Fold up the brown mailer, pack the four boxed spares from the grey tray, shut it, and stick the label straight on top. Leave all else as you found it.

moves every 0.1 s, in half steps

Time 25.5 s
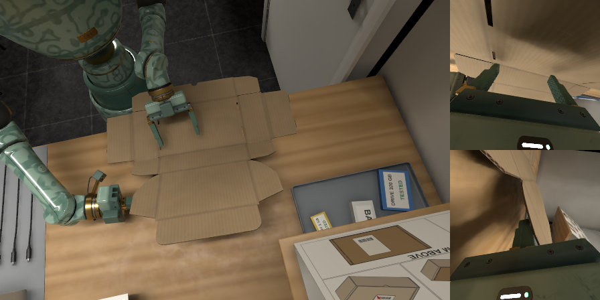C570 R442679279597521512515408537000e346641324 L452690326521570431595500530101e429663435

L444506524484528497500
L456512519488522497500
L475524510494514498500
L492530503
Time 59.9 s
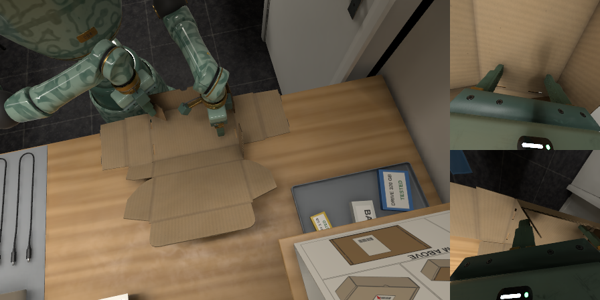C570 R433684346518598488573495568000e357639327 L482695343499600500481500598086e451645408

R526516530502506496500
R518516529504504496500
R511510519
hold
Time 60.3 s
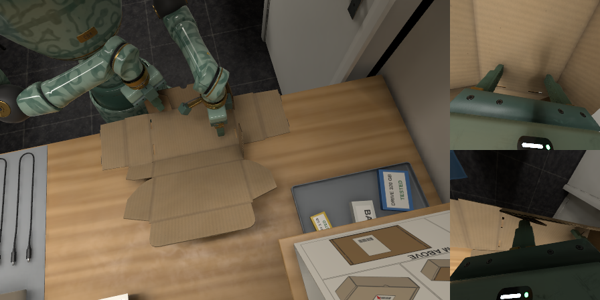C570 R437687351519598490575492565000e360641331 L482695343499600500481500598086e451645408

hold
hold
R487490481498498502500
R471478462496494504500
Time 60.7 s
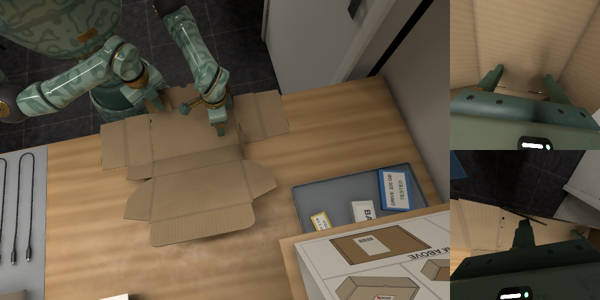C570 R436686350519598489575493566000e359641330 L482695343499600500481500598086e451645408

R459470459496492504500
R452468468496494504500
R444474476496494504500
R436484477496494504500
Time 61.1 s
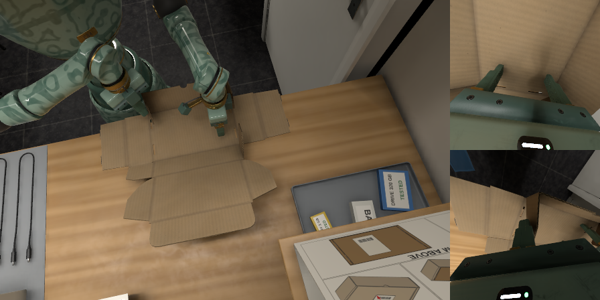C570 R426680343518597486571496570000e350638323 L482695343499600500481500598086e451645408

R436502467498494500500
R445516452499496492500
R461518431501496484500
R476514414502494478500
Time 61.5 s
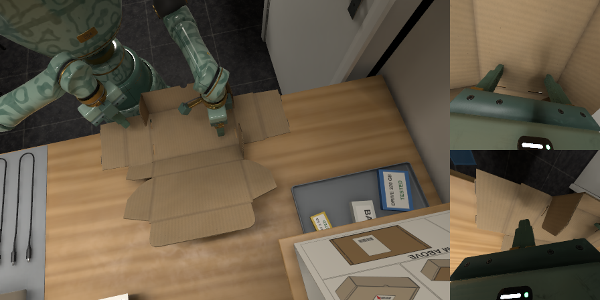C570 R414681332525596486568493573000e332638318 L482695343499600500481500598086e451645408

R485512405500494474500
R485510403500494472500
R485510405502494472500
R485510405502494472500
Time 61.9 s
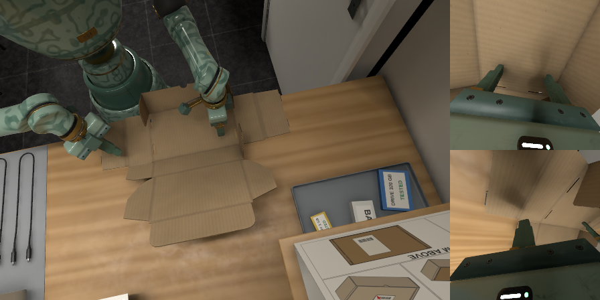C570 R410684312544589489562479576000e314635316 L482695343499600500481500598086e451645408

R489510407500494470500
R497512408500492470500
R515514411500492468500
R528516422502494470500
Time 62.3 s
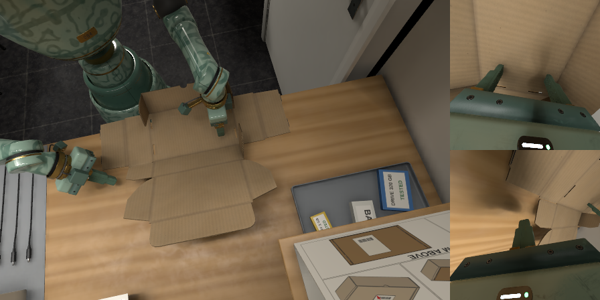C570 R410686291563577492551466579000e307632316 L482695343499600500481500598086e451645408

R522510453501498480500
R509504483
hold
hold
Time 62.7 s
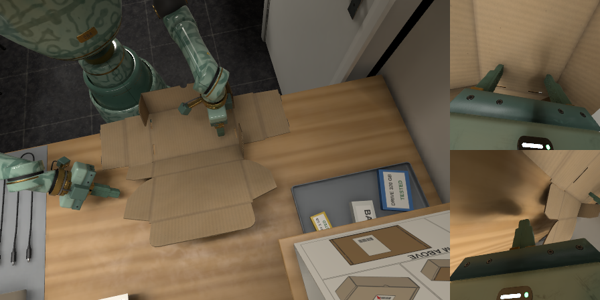C570 R412688285570571493547461579000e309633316 L482695343499600500481500598086e451645408

hold
hold
R502500502
hold
R502502502
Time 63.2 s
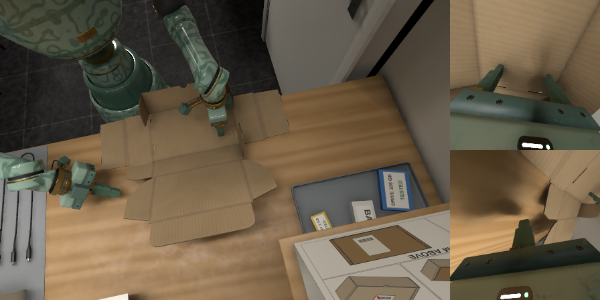C570 R412688285570571493547461579000e309633316 L482695343499600500481500598086e451645408

hold
hold
hold
R528504500
R552508506498500502500
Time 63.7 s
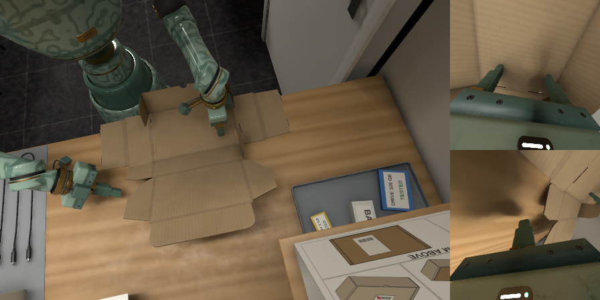C570 R415688286570571494547461579000e311634316 L482695343500600500481500598086e451645408

R542508523498500502500
R521506544
R504500554498502504500
R496494558495504508500
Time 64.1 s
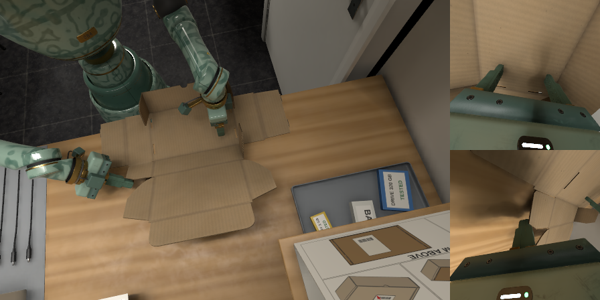C570 R420689293569572492548463579000e314637318 L482695344500600501482499598085e451645408

R495488562495506516500
R500482558492510521500 L498512500
R512480553490514525500
R524480548490516527500
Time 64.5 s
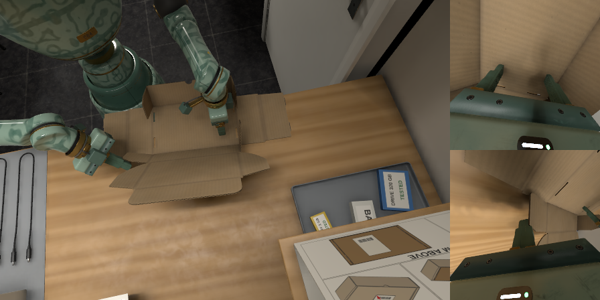C570 R419685305556581482559476577000e316639320 L483695344500600501482500598085e451645409

R539478539492514521500
R554482530495512516500
R560490523497510514500
R563500515499510510500
